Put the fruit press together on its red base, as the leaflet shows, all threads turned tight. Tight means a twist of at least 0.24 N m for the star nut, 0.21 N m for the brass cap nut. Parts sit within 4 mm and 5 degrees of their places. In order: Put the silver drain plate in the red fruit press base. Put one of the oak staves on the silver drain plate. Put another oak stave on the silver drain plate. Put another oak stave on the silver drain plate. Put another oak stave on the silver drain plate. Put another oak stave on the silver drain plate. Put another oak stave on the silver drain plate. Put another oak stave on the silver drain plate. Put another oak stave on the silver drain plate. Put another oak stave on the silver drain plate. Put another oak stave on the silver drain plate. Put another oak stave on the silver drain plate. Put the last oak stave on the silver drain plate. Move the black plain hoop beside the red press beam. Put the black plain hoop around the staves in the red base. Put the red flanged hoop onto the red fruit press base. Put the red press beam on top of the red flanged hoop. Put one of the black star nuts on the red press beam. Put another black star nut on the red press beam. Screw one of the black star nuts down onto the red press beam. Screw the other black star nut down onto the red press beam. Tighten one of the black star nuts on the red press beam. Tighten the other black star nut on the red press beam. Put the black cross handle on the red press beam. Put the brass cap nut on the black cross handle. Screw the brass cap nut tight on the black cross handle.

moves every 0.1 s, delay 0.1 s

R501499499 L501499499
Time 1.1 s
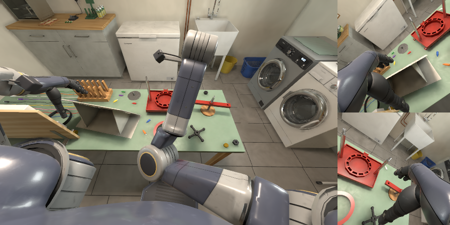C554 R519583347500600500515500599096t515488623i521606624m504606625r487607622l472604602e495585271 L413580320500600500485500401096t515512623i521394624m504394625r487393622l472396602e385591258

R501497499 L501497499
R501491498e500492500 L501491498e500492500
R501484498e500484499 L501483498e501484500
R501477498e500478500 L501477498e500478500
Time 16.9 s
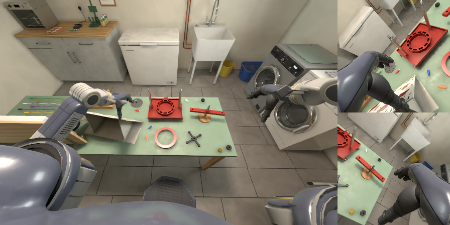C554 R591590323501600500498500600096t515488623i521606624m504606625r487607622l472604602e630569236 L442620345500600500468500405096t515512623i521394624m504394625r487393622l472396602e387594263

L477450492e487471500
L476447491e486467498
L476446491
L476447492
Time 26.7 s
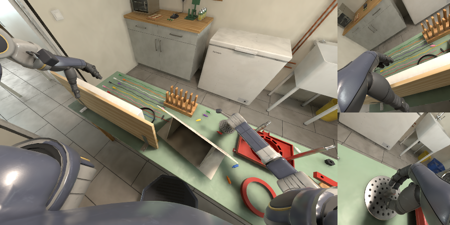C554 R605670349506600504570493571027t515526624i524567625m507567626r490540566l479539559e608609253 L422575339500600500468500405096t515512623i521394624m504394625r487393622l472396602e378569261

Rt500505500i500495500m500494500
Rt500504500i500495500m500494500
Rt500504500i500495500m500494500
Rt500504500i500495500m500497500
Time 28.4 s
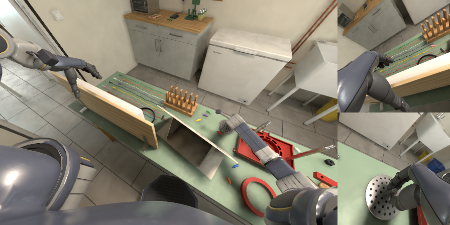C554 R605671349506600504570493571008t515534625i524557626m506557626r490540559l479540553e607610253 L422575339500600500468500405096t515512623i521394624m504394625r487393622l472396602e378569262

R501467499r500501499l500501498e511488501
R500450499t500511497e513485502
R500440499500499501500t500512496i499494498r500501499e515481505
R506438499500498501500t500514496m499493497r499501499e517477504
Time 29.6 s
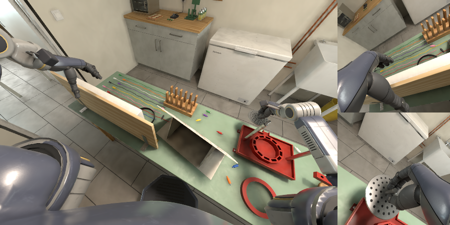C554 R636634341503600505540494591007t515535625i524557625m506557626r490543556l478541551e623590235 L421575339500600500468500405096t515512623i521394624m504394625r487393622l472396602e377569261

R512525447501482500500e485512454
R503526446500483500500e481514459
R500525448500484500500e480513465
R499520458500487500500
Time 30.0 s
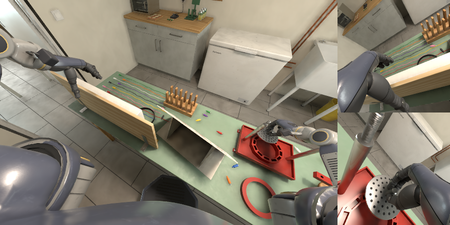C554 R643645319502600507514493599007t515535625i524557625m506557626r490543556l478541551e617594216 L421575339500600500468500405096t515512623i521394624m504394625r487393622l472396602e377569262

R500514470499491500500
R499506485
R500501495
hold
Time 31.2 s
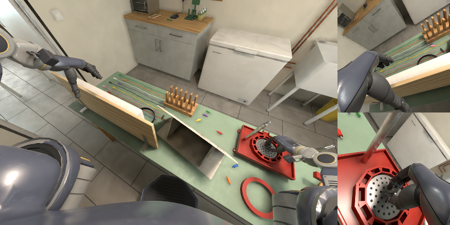C554 R643658306503600509499491600007t515535625i524557625m506557626r490543556l478541551e608602208 L422575339500600500468500405096t515512623i521394624m504394625r487393622l472396602e377569262

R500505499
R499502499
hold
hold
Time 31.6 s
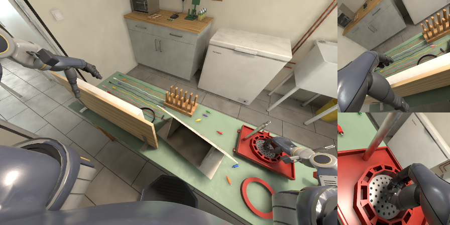C554 R643660306503600509499491600007t515535625i524557625m506557626r490543556l478541551e608603208 L422575339500600500468500405096t515512623i521394624m504394625r487393622l472396602e377569262

R500500499t499509497i499495499m500495498
Rt500503499i500498499m500498499
Rt500499500i500501500m500501500
Rt500498500i500502500m500502500
Rt500497500i500504500m500503500
Rt500496500i500504500m500504500
Rt500494500i500507500m500509500r500498504l500500503
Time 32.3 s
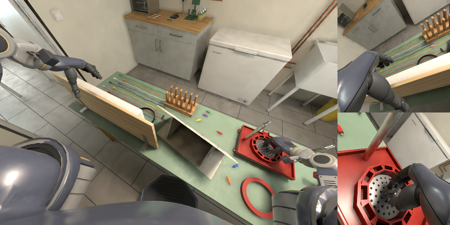C554 R643661306503600509499491600012t515532625i524560625m506559626r490543556l478541551e608603208 L422575339500600500468500405096t515512623i521394624m504394625r487393622l472396602e378569262

Rt500496500i499505500m500507499l500499503
Rm500504499r500498507l501498506
Rr500499504l500499503
Rr500500504
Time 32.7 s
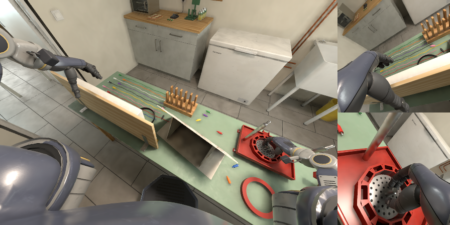C554 R643661306503600509499491600024t515527625i524566625m506567625r490541560l478540554e608603208 L422575339500600500468500405096t515512623i521394624m504394625r487393622l472396602e378569262

Rr500500502l500500502
Rr500500502
Rr500500502
Rl501500501
Rr500499501l501500501
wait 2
Lr500502500
Li501500500m501500500r500520501l501508504
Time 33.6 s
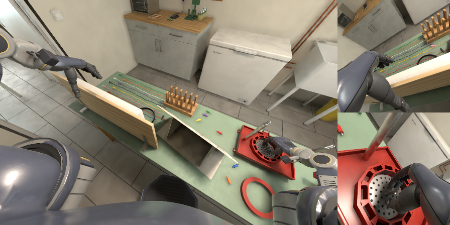C554 R643661306503600509499491600025t515527625i523566625m506567625r490540566l479540559e608603208 L422575339500600500468500405096t515512623i521394624m504394625r487393622l472396602e378569262

Li502500500r501552487l503537506
Li502500500m502500500r502562457l507561486
Lr502540448l506552460
Lr502512462l504525456
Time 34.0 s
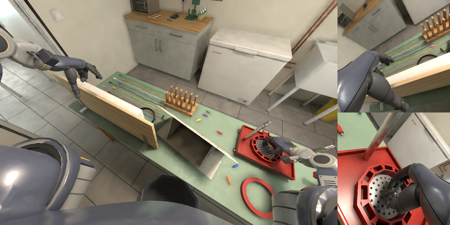C554 R643661306503600509499491600025t515527625i523566625m506567625r490540566l479540559e608603208 L422575339500600500468500405096t515512623i523395624m506394625r489456593l477450599e378569262

Lr501501488
Lr500500498
R500496500t500503500i500497500m500497500e503496499 Lr500500498
R499483502t500506499i500498500m500498500e507490498 Lr500499497l501500498
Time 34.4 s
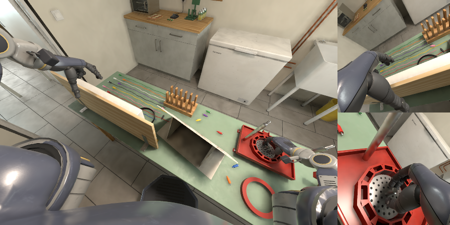C554 R643661306503600509499491600025t515527625i523566625m506567625r490540566l479540559e608603208 L422575339500600500468500405096t515512623i523394624m506394625r490460569l479462563e378569262

R497469506500499500500t500502500i500498500m500498500e511485499 Lr500500498
R491463521500495501500e518484511 Lr500500499l500500498
R485465537501491503500e523484527 Lr500500499
R480474549501489504500e524486540
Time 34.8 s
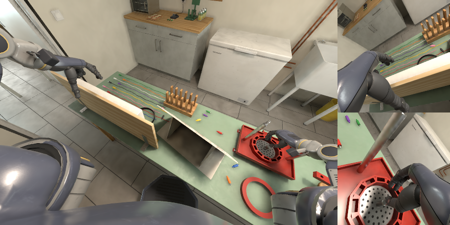C554 R641648313502600509494491599019t515530625i523564625m506564625r490540566l479540559e613598210 L422575339500600500468500405096t515512623i523394624m506394625r490460567l479462561e378568262

R479483554501488504500e520490548 Ll500499499
R478488556501487504500e515492554
R477488555501487504500e510491556
R475487554501487503500e505490557
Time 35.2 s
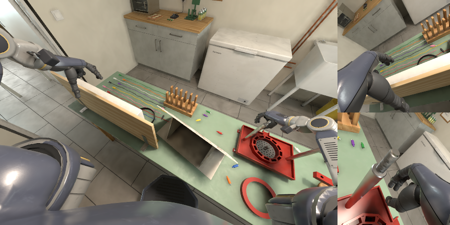C554 R631641336493599509476489596019t515530625i523564625m506564625r490540566l479540559e621593230 L422575339500600500468500405096t515512623i523394624m506394625r490460566l479461560e377569262

R472488552502486504500e500490558
R467489549501485504500
R462491546501485504500
R455493540501485505500
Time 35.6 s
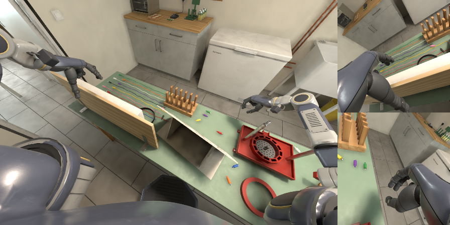C554 R617636359485599508456487589019t515530625i523564625m506564625r490540566l479540559e622588255 L422575339500600500468500405096t515512623i523394624m506394625r490460566l479461560e377569262

R450494533500485505500
R446496525500485504500e481494539
R442499518500486504500e481496532
R441501511499486504500
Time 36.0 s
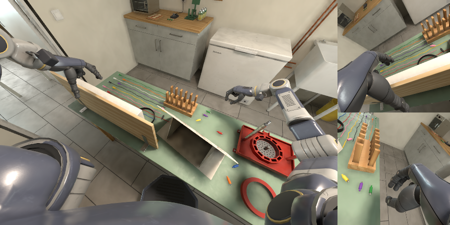C554 R594634372477597503438483576019t515530625i523564625m506564625r490540566l479540559e614585276 L422575338500600500468500405096t515512623i523394624m506394625r490460566l479461560e378568261

R440502506499486504500
R439503503499487504500 L500500499
R439503502499487504500e477502521
R439503501499487504500e475500523
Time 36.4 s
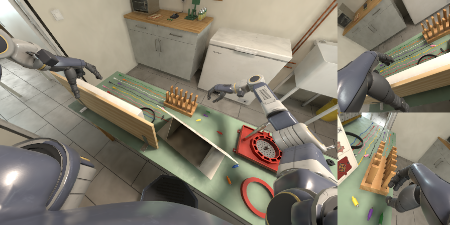C554 R567635375471596496424480562019t515530625i523564625m506564625r490540566l479540559e604587286 L421575339500600500468500405096t515512623i523394624m506394625r490460566l479461560e378569261

R442503501499488504500e471500523
R454507501499490503500
R468509500500493502500
R484507499
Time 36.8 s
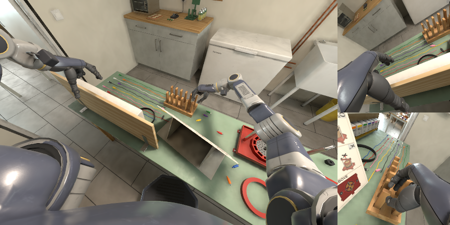C554 R545638376468594489416477549019t515530625i523564625m506564625r490540566l479540559e593587295 L422575339500600500468500405096t515512623i523394624m506394625r490460566l479461560e378569261

hold
R502499499500500501500
hold
hold
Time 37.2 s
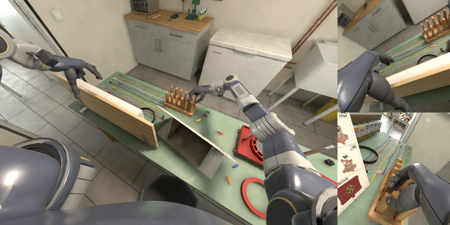C554 R542639376467594488415476548019t515530625i523564625m506564625r490540566l479540559e589588297 L421575338500600500468500405096t515512623i523394624m506394625r490460566l479461560e378569261

R502505498501500500500
R503510498
R503512498501500501500
R502510498t500505500i500496500m500496500
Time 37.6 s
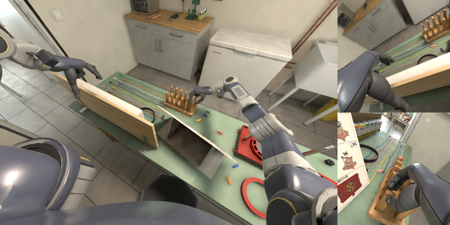C554 R543642376467594489415476547019t515530625i523564625m506564625r490540566l479540559e589589297 L422575339500600500468500405096t515512623i523394624m506394625r490460566l479461560e378569261

R501506498i500495500m500495500
Rt500506500i500495500m500495500
R500500499t500506500i500495500m500495500
Rt500501500i500499500m500495500
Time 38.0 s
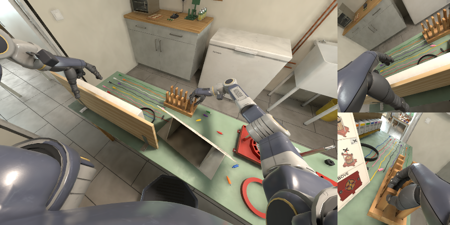C554 R543644376466594489416475547010t515534625i524560626m506559625r490540566l479540559e588590297 L422575338500600500468500405096t515512623i523394624m506394625r490460566l479461560e378569261

Rt500506498i499497499m500498499
Rt501516494i499492497m500494496r500501498l500500499
Rt502526489i498488495m499491494r500500497l500500497
Rt503526489i498487495m499489494
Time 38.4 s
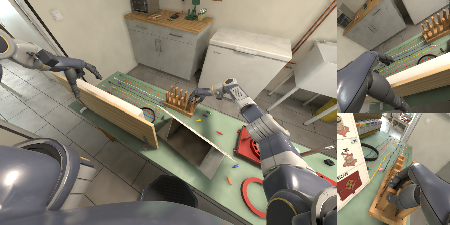C554 R543645376466594489415475547008t515536624i524559626m506558625r490540565l479540558e587590297 L422575339500600500468500405096t515512623i523394624m506394625r490460566l479461560e378569261

Rm499488494r500500497l501500498
R500496498i497486495r500500497l501501498
R501483498l500501498
R502469497r500500497l500500498
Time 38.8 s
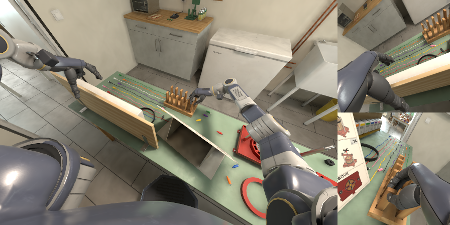C554 R543643376467594489415475547007t515537624i523559626m506558625r491540561l479540555e588590297 L422575338500600500468500405096t515512623i523394624m506394625r490460566l479461560e378569261

R507456493l500500498e522486494
R515449488r499500497l500501498e528482490
R526452481
R534460475
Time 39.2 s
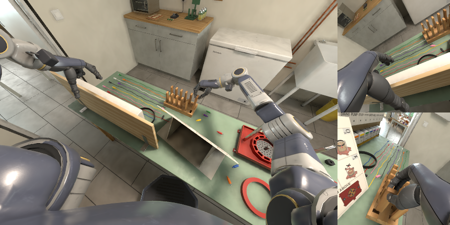C554 R548624373467594490415475547007t515537624i523558626m506558625r490540558l479541552e597584293 L422575338500600500468500405096t515512623i523394624m506394625r490460566l479461560e378569261

R539466471m500489495r500501499l500501499
R540470469e528491474
R541470469
R542470469499500500500t502525490r500502499
